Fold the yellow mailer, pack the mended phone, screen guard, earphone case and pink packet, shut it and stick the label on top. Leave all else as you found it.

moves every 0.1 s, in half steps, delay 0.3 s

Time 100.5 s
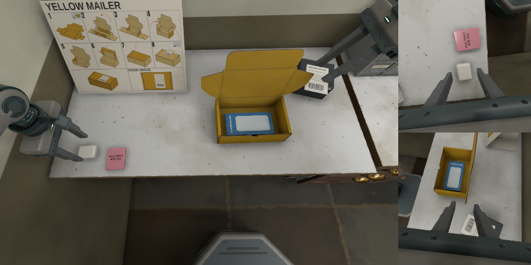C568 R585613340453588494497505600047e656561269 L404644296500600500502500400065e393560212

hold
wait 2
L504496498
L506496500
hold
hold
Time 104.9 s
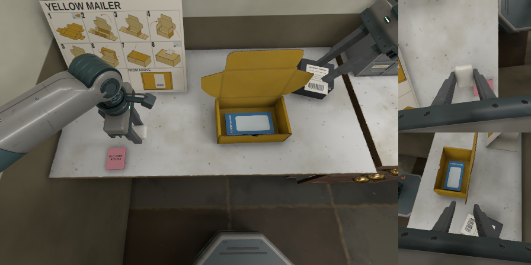C568 R585613340453588494497505600047e656561269 L453640307500600499503499400045e407557237

L653486530
L655488528
L654488526
L656492520e614500571
L656496516e617504565
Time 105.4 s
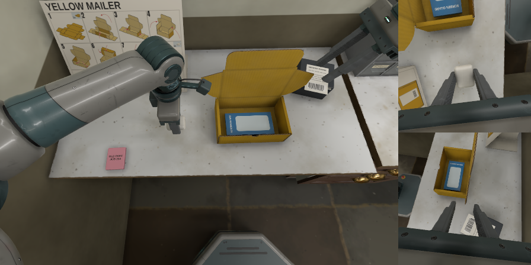C568 R585613340453588494497505600047e656561269 L483638313499600499503499400045e424556254

L655498510e623502561
L655500508e627506554
L655500508e626508546
L655500508e630510540
L655500506502500498500e635510536
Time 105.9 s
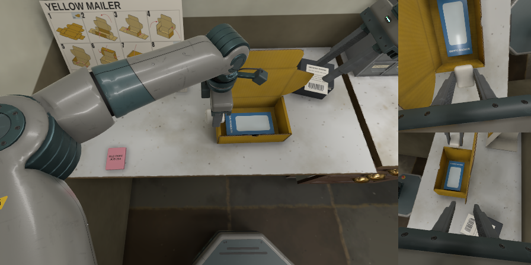C568 R585613340453588494497505600047e656561268 L513637318499600499503499400045e446556267

L649502504
L608500502
L562500499
hold
hold
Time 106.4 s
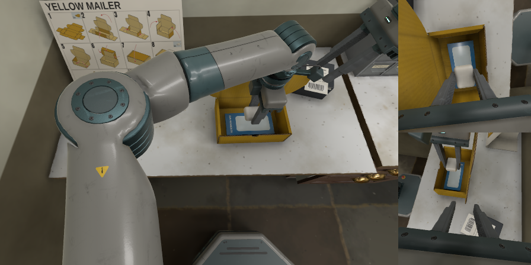C568 R585613340453588494497505600047e656561268 L543637320500600499503499400045e472557276

hold
hold
hold
hold
L496498498
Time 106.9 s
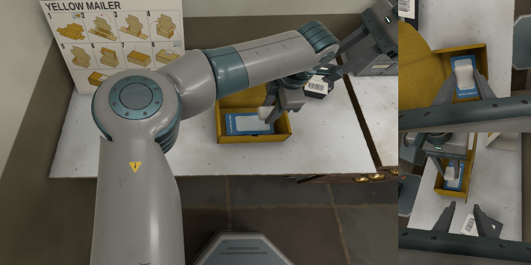C568 R585613340453588494497505600047e656561268 L551638320500600500503500400045e479558277

hold
hold
hold
hold
L498524498500502500500
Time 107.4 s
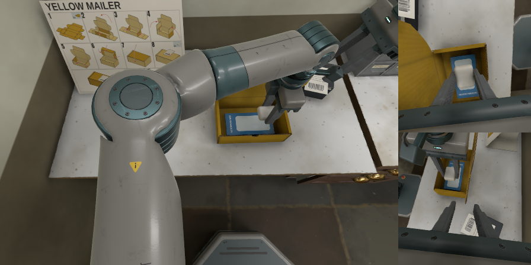C568 R585613340453588494497505600047e656561268 L551638320500600500503500400045e478558277

L496552498
L496576498
L498582500502500500500
L498568498
L500548498e510528499
L498524498
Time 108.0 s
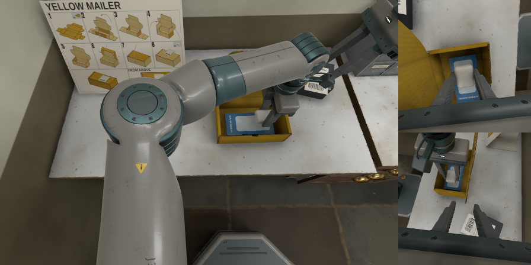C568 R585613340453588494497505600047e656561268 L551644320500600499502499400045e479562277

L498510496500500500510
L498502498500500500508
hold
hold
hold
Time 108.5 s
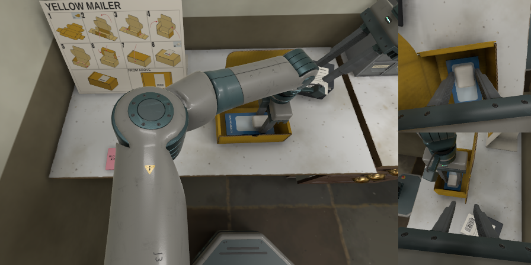C568 R585613340453588494497505600047e656561268 L551654320500600500503500400055e480567277

hold
L496452496
L488410497500500500508
L454392496
Re492502505 L415408491500500500508e421444488
L381438489
L361460487500500500508
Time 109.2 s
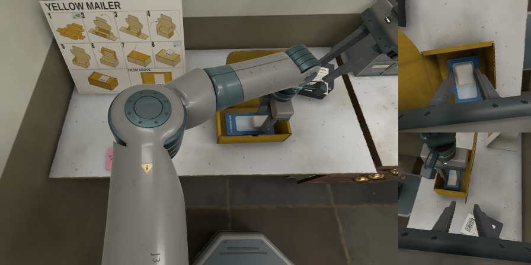C568 R585613340453588494497505600047e656561268 L550649321500600500503500400061e479564277

L350476486
L348482486500500500509e376490455
L346484486e382490451
L346484486498500500506e388492447
L348486482e393494442
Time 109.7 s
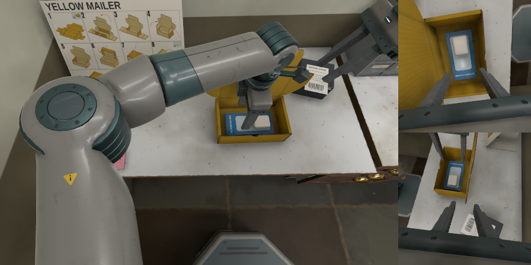C568 R585613340453588494497505600047e656561268 L529636319500600501503501400077e458556272

L350490476e397496438
L351498467
L352502457
L354506449
L355508445
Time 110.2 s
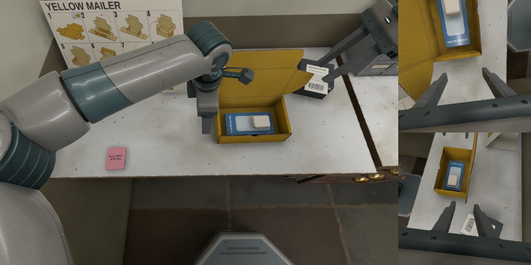C568 R585613340453588494497505600047e656561268 L499634316500600500502500400092e435554261

L357510445e413506414
L359510445500498502500
L359510445
L359512443
L359518445
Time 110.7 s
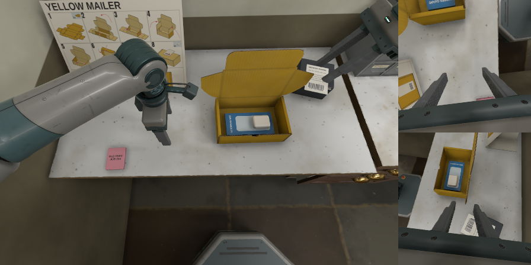C568 R585613340453588494497505600047e656561269 L470635307500600500502500400092e414555244

L361528445
L370548448e454518421
L384562453
L419552466
L454532479
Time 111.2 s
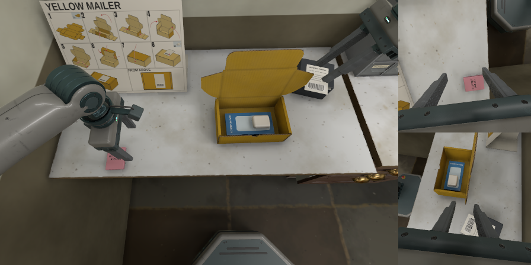C568 R585613340453588494497505600047e656561269 L442639297500600501503501400092e399558224

L483510491500500500500
hold
hold
hold
hold
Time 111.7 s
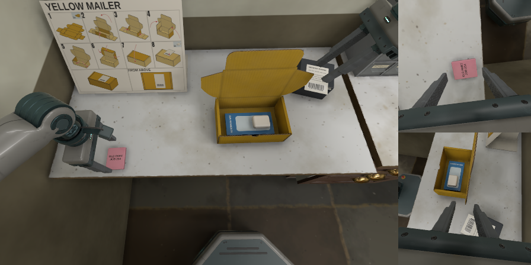C568 R585613340453588494497505600047e656560269 L427647291500600500503500400092e394560214

hold
L504498500
L506496500
hold
hold
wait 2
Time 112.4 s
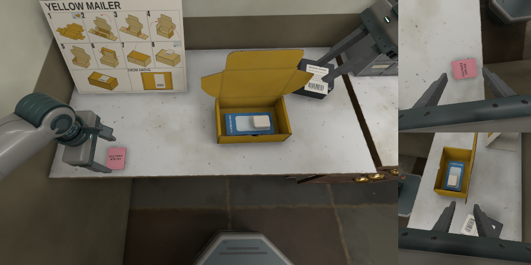C568 R585613340453588494497505600047e656560269 L427647291500600500503500400092e394560214

L502536496
L501570492
L501576492
L500556494
L502528498
hold
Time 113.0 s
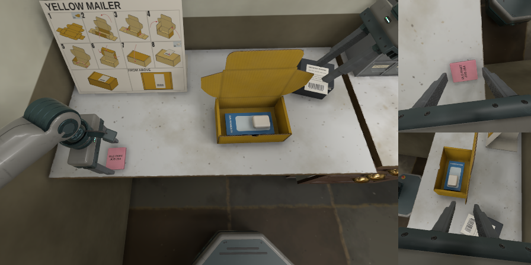C568 R585613340453588494497505600047e656560269 L427654291500600500503500400092e394562215

hold
L502498498
L502498498500500500460
L502498498500500500460
L502498498500500500460
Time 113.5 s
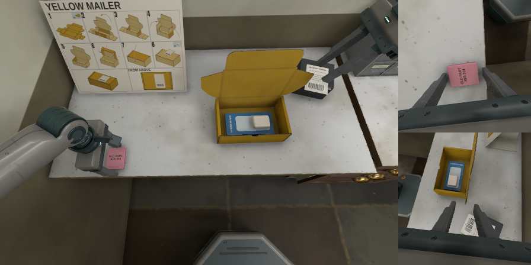C568 R585613340453588494497505600047e656560269 L427659290500600500503500400092e395564216

L502498498500500502490
L502498498500500502490
L502498498500500500490
hold
hold
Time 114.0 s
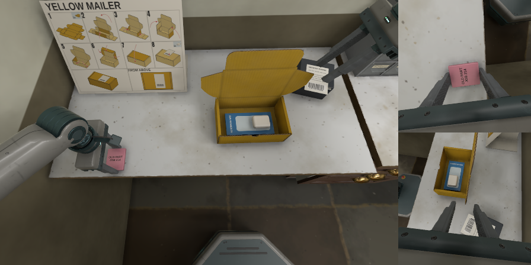C568 R585613340453588494497505600047e656560269 L427659290500600500503500400074e395564216

hold
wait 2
L518456505
L539418513e508472519
L572398524e517464539
L597408533e533468564
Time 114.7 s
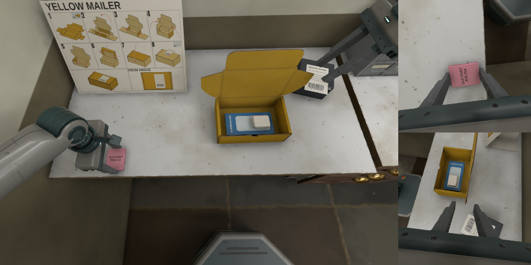C568 R585613340453588494497505600047e656560269 L427659290500600500504500400074e395564216

L620434541e547474583
L630458546
L638474547
L640480549
L642480549
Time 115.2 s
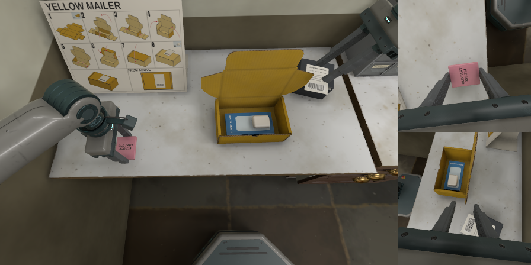C568 R585613340453588494497505600047e656561269 L443643296500600500503500400074e398559223

L642482549e588490599
L642482549
L642482549
L642482547
L642484545
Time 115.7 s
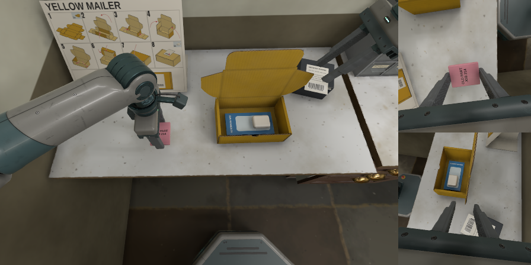C568 R585613340453588494497505600047e656561269 L470640306500600500504500400074e412557242

L645488537
L647492531e616500573
L648498521e622500569
L650500514
L649504510502502500500
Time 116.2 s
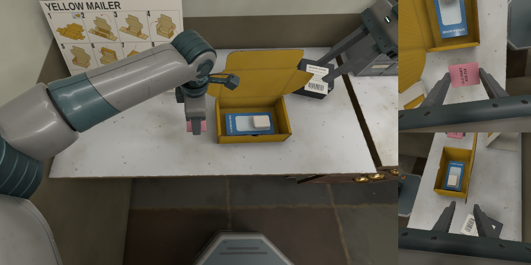C568 R585613340453588494497505600047e656561269 L498637316500600499503499400074e432556259

L643502509
L605502504
L560500499
hold
hold
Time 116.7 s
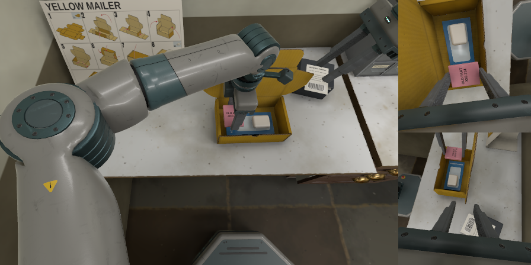C568 R585613340453588494497505600047e656561269 L527638319500600499503499400074e455557271

L500498498
hold
hold
hold
L498498498
L496498498
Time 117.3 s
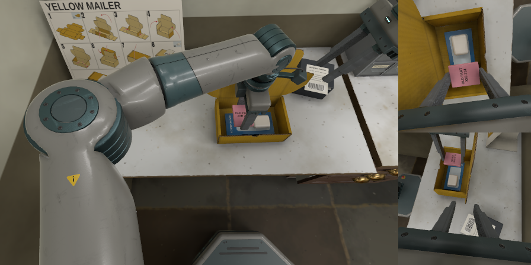C568 R585613340453588494497505600047e656561268 L532638319500600500503500400074e461557273

hold
hold
hold
hold
L498524500
L498552502
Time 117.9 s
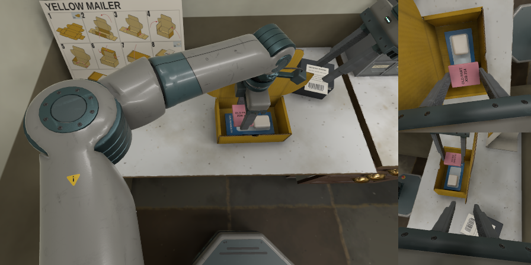C568 R585613340453588494497505600047e656561268 L531638319500600500503500400074e461558273

L498576502
L498580500
L498566498
L500546496
L500526496
L500512498500500500510
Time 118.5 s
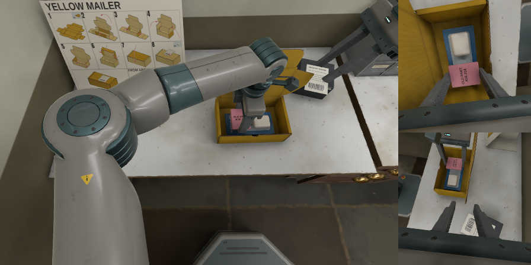C568 R585613340453588494497505600047e656561269 L531648320500600499503499400074e462564273

L500504498500500500508
hold
hold
hold
hold
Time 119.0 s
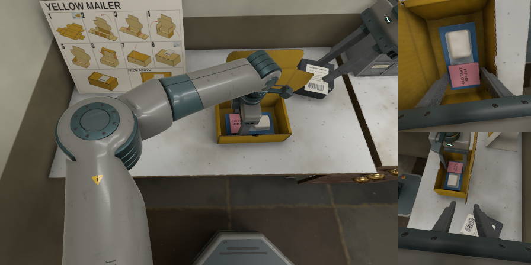C568 R585613340453588494497505600047e656561268 L531654320500600500503500400082e462568273

L498458498e502474502
Re492500505 L496420498500500500496e496452500
L486386499500500498500e482436495
L472380496500500494493e467440491
L452384496497500490500
L431392493497500486493
L419398492497500484500
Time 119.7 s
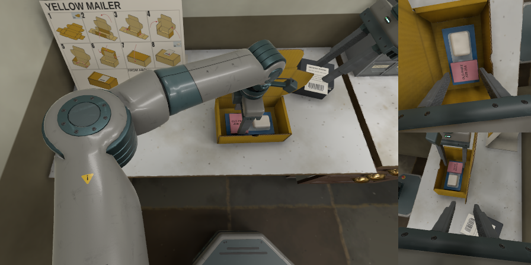C568 R585613340453588494497505600047e656561268 L531645320500600500503500400078e461562273

L413402493497500484492
L413402493495500484500
L415402495495500484493e428468457
L416404501495500484500
L421408512497500484500
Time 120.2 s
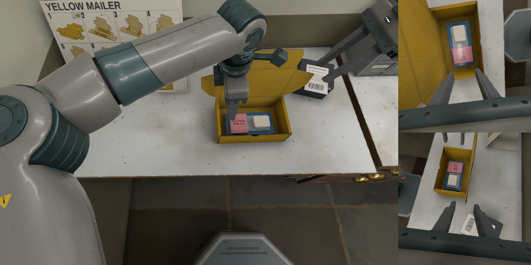C568 R585613340453588494497505600047e656561268 L518624319509600499503498400056e446552267

L439428543497500488500
L464450577497500492500
L490480603
L509500610e603502554
L512508581
